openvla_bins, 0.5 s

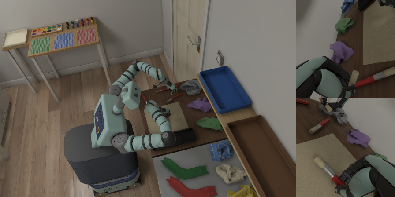R 126 132 1803, 9 63 77, 96 -27 11, 9, tips 13 27 105, 17 49 105, 4 48 105. L 191 -56 1893, 23 42 88, -87 -33 38, 8, tips 13 -28 104, 18 -49 105, 4 -46 105. Base. Camera 2262, -9 -64 -76

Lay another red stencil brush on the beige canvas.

125 134 135 128 128 128 0 128 128 128 128 128 128 128 128 128 102 131 132 123 96 90 0 128 128 128 128 128 128 128 128 128 128 128 128
